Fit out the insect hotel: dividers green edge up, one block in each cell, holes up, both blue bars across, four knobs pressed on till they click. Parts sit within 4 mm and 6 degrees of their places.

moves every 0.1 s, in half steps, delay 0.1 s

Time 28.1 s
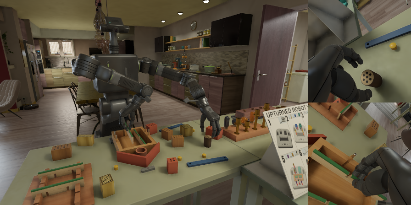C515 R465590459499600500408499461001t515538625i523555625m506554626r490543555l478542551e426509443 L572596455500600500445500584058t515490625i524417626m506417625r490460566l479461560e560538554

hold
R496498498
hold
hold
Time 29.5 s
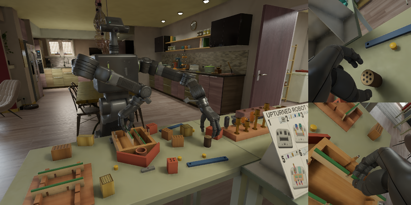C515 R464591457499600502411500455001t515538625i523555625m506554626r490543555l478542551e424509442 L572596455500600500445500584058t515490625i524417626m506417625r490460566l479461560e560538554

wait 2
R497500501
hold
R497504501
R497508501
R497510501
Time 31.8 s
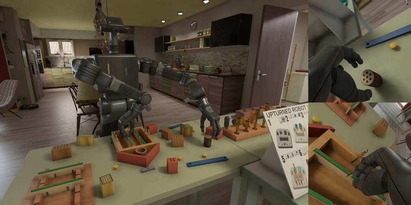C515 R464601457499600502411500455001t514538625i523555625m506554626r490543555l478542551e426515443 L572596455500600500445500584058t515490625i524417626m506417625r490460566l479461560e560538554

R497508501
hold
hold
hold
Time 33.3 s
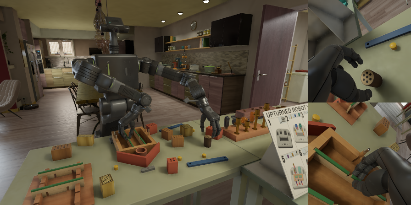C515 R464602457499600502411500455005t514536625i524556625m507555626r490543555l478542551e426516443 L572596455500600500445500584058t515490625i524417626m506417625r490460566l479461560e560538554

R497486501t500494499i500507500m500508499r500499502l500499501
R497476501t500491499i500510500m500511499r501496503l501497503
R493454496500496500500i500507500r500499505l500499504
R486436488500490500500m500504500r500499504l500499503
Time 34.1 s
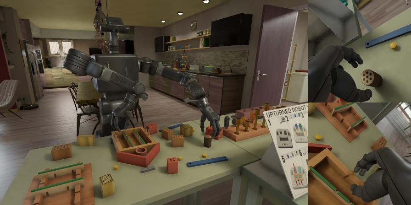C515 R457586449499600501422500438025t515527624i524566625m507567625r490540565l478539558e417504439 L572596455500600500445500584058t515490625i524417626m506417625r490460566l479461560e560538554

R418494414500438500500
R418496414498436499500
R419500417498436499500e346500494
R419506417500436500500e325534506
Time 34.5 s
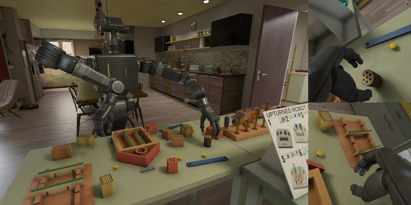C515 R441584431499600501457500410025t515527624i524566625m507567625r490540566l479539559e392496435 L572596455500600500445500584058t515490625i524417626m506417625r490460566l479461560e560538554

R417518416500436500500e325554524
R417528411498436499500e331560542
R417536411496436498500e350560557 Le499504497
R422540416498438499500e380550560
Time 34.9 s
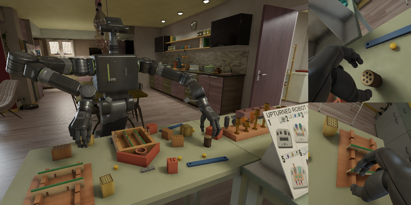C515 R425589413499600501501501400025t515527624i524566625m507567625r490540566l479539559e356505439 L572596455500600500445500584058t515490625i524417626m506417625r490460566l479461560e560538555

R430534425498446499500e417530550
R445532441499458497500e449518535
R467524463499474497500e475516519
R485510481498486499500e489508508
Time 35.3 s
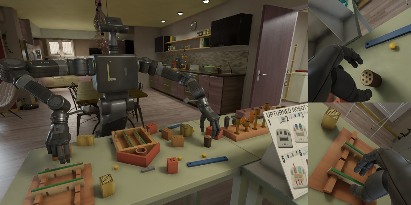C515 R411597399500600500536500407025t515527624i524566625m507567625r490540566l479539559e338512449 L572596455500600500445500584058t515490625i524417626m506417625r490460566l479461560e560539554

Re496502503
hold
hold
R499498502
hold
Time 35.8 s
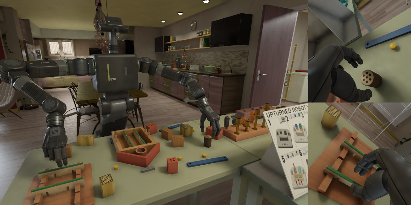C515 R410597397500600500540500408025t515527624i524566625m507567625r490540566l479539559e336513450 L572596455500600500445500584058t515490625i524417626m506417625r490460566l479461560e560538554

hold
R501498503
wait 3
R500502504t500504500i500496500m500495500
R500510504
R500516504t500504500i500496500m500494500
R498520504t500503500i500496500m500494500
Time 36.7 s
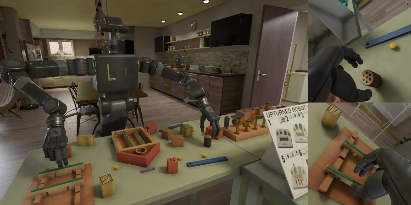C515 R410599398500600500540500408019t515529624i524564625m507563626r490540566l479539559e337514450 L572596455500600500445500584058t515490625i524417626m506417625r490460566l479461560e560538554

R498518504t500503500i500496500m500494500
R498514504t500503500i500495500m500494499
R499504502t500504500i500495500m500494499
Ri500495500m500499500
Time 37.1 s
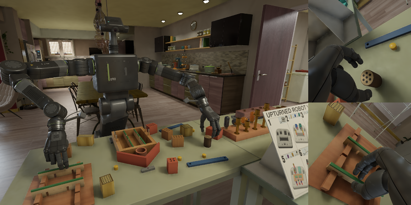C515 R410603398500600500540500408009t515533624i524559625m507556625r490540566l479539559e338515449 L572596455500600500445500584058t515490625i524417626m506417625r490460566l479461560e560538554

Rt499504500i500495500m500501500
R498500504t499504500
Rt500504501i500500499
Rt500501500i499498499m500499500
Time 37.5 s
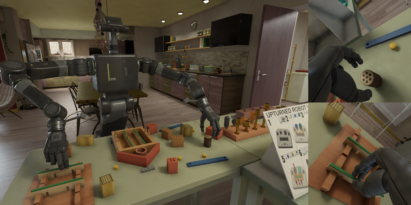C515 R410603398500600500539500408003t515537624i524555626m507556625r490540566l479539559e338515449 L572596455500600500445500584058t515490625i524417626m506417625r490460566l479461560e560538554

Rt501503499i499495499m499497499
Rt501508497i498492498m499495498r500500497l500501498
Rt501510496i498491497m499494497l501500497
Rt501510496r500500497l501501497
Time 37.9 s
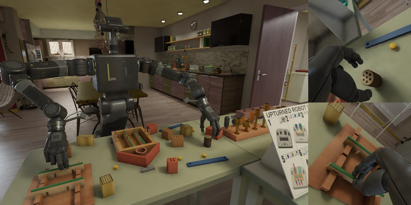C515 R410603398500600500539500408002t515539624i524555626m506555625r490540565l479539559e338515449 L572596455500600500445500584058t515490625i524417626m506417625r490460566l479461560e560538554

Rr500500497l501501497
Rr500500497
Rr500500497l500500498
Rr500500497l500500498
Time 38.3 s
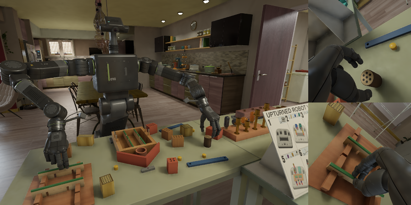C515 R410603398500600500539500408000t515540624i524554626m506555625r490540561l479540555e338515449 L572596455500600500445500584058t515490625i524417626m506417625r490460566l479461560e560538554

Rt500506498i498493497m500497499l500500498
Rt500503499i499494498m500498499r500501498l500501499
hold
Rr500501501l500500501
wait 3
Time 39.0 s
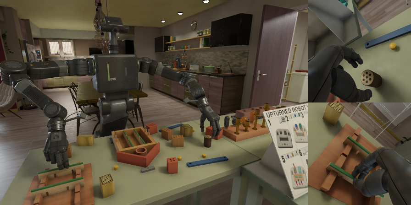C515 R410603398500600500539500408000t515540623i525555626m506555625r490542559l478540554e338515449 L572596455500600500445500584058t515490625i524417626m506417625r490460566l479461560e560538554

R498494504
R498486504
R500464504i498493497
R504444506t501503500i499497499m500498500
R515426514t501504499i499498499m500498500
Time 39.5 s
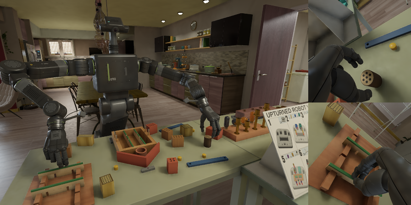C515 R410600398500600500539500408000t515542623i524550625m506553624r490542559l478540554e337514450 L572596455500600500445500584058t515490625i524417626m506417625r490460566l479461560e560538554

R521434520t500499501i500500501m500500501r500499507l500499506
R514462512t500497501i500501500m500501501
R504490504t501502499i500498499m500499499r500499504l501499504
Rt501508497i499496498m500496498r500500498l501500498
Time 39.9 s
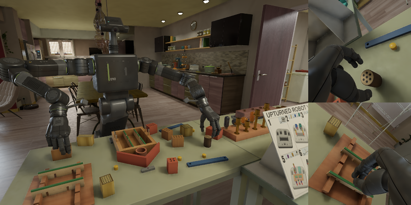C515 R413588401500600500539500408000t515541624i524551625m506553625r490540565l478539558e335511451 L572595455500600500445500584058t515490625i524417626m506417625r490460566l479461560e560538554

R497500501498500499500r500500498l501500498
R492506498496500498500t501500499i500502500m500503500
R487516495493500496500t500490501i501511501m500511501r500500502l500500502
R482532491491502496500t500485502i501515501m500514501
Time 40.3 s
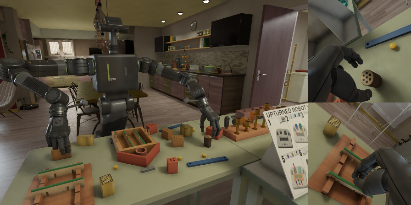C515 R413589400500600499539499408000t515543623i524551625m506552624r490540563l479539557e334512452 L572596455500600500445500584058t515490625i524417626m506417625r490460566l479461560e560538554

R484540492491502496500t500486501i500513500m500511501
R490534497t500492501r500500501l500500501
R497520501t500497500
hold
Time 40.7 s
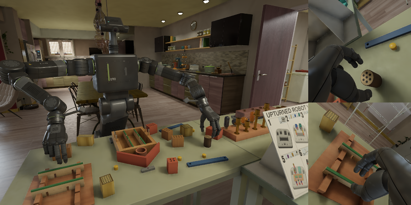C515 R410596398503600494539493408023t515528624i524566625m506566625r491540565l479539559e334515452 L572595455500600500445500584058t515490625i524417626m506417625r490460566l479461560e560538554

hold
hold
R499504502t500502500m500499500
R499512502t500505500i500496500m500495500
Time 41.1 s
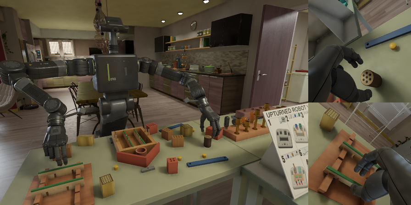C515 R410597398503600493539493408025t515527624i524567625m506566625r491540566l479539560e334515452 L572595455500600500445500584058t515490625i524417626m506417625r490460566l479461560e560538554

R500518500502498501500t500505500
R500522500t500504500i500496500m500495500
R500522500t500504500i500496500m500495500
R499516502t500504500i500496500m500495500
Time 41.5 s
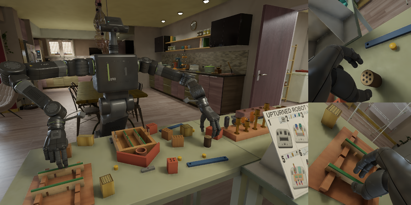C515 R410602398502600494539494408014t515532624i524563625m506561625r491540566l479539560e335516451 L572596455500600500445500584058t515490625i524417626m506417625r490460566l479461560e560538554

Rt500504500i500496500m500495500
R499500502t500504500i500496500m500495500
Rt500504500i500496500m500500499
Rt500504500i500496500m500500499
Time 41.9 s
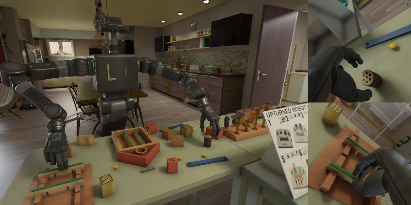C515 R410604398503600494540494408005t515537624i524558625m506556626r491540566l479539560e336517450 L572596455500600500445500584058t515490625i524417626m506417625r490460566l479461560e560538554

Rt500499500i500495500
Rt500502499i499499499m500498499
Rt500507498i499498499m500496499r499500499l500500499
Rt501512496i498496498m500494498r500500497l500500497
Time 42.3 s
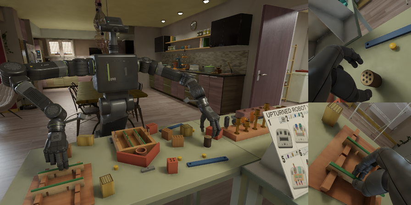C515 R410604398503600494539494408004t515538624i524556625m506557625r490540566l479539560e336517450 L572596455500600500445500584058t515490625i524417626m506417625r490460566l479461560e560538554

Ri499495498r500500497l501500497
Ri499494498r500500497
Rr500500497l501501498
Rm499494498l500500498
Rr500500497l500500498
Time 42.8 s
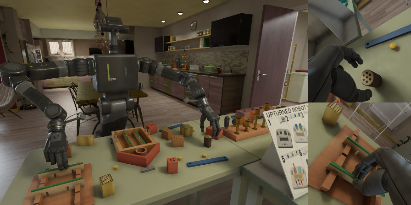C515 R410604398503600494539494408001t515540624i524556625m507556625r490540561l479540556e336517450 L572596455500600500445500584058t515490625i524417626m506417625r490460566l479461560e560538554

Rl500500498
Rr500501497l500501498
hold
R499492502l500501498
R499482502r499501498
R500462504
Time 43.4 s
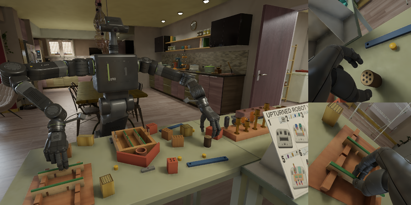C515 R410603398502600494540494408001t515539624i524556625m506556625r490541558l479541552e336517450 L572596455500600500445500584058t515490625i524417626m506417625r490460566l479461560e560538554

R504442506
R517426515r500502499l500501499
R529420528503500499500e494474504
R547422544
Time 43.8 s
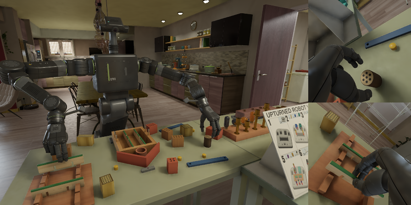C515 R411593399503600494539493408001t515539624i524556625m506555626r490542556l478541551e333514453 L572595455500600500445500584058t515490625i524417626m506417625r490460566l479461560e560538554

R564430559502500501500
R575452569501500503500
R578472573
R579488574504500502500e569488452
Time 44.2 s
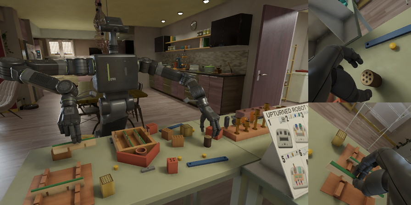C515 R423579410502600495539495408001t515539624i524556625m506555626r490543555l478542551e337510449 L572595455500600500445500584058t515490625i524417626m506417625r490460566l479461560e560538554

R579494574e581488451
R578498573
R579498574502500501500
R579498574
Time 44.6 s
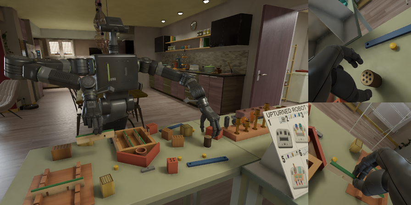C515 R440578425501600497539496408001t515539624i524556625m506555626r490543555l478542551e353508440 L572596455500600500445500584058t515490625i524417626m506417625r490460566l479461560e560538554

R578498573502500501500
R578498573502500501500
R578500573502500501500
R574504571e613506494
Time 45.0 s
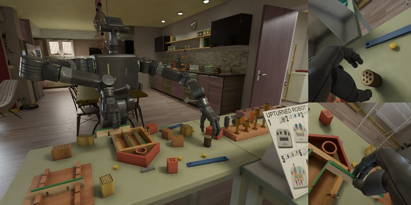C515 R456578440501600498539498408001t515539624i524556625m506555626r490543555l478542551e376509433 L572596455500600500445500584058t515490625i524417626m506417625r490460566l479461560e560538554

R568510565502500501500e608510503
R554524552e587516506
R538540539e563532507
R521532522501498498500
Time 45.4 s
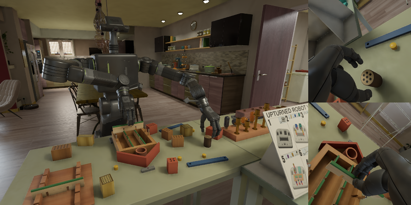C515 R471581454499600499539499408001t515539624i524556625m506555626r490543555l478542551e398512434 L572596455500600500445500584058t515490625i524417626m506417625r490460566l479461560e560538554

R506524510
R499514502
hold
hold
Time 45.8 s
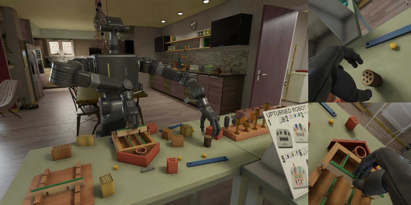C515 R474587456500600500540500408001t515539624i524556625m506555626r490543555l478542551e403516434 L572596455500600500445500584058t515490625i524417626m506417625r490460566l479461560e560538554

hold
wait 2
R496498500500502500500
hold
R496498500
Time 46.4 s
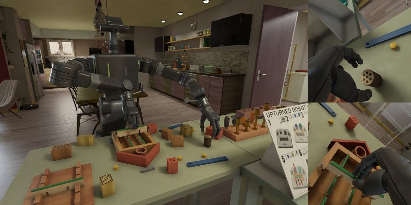C515 R474587456500600500539500408001t515539624i524556625m506555626r490543555l478542551e403516434 L572596455500600500445500584058t515490625i524417626m506417625r490460566l479461560e560538554

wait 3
R499502502498496499500
R501506503495494497500
R500508504493494496500
R500508504495496497500
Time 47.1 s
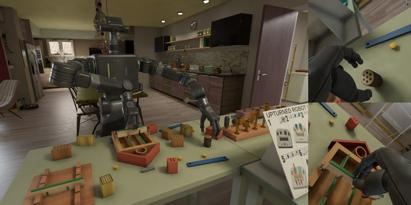C515 R474588456501600498541498409001t515539624i524556625m506555626r490543555l478542551e403517434 L572596455500600500445500584058t515490625i524417626m506417625r490460566l479461560e560538554

R499510502496498498500
R498510499
R496510500
R497510501
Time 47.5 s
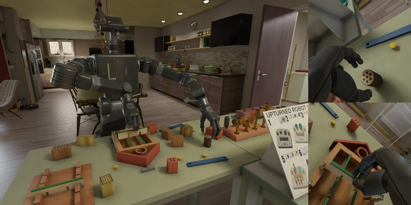C515 R475590456502600495543495410001t515539624i524556625m506555626r490543555l478542551e404518435 L572596455500600500445500584058t515490625i524417626m506417625r490460566l479461560e560538554

R497510501
R497510501
R498510499
R498510499
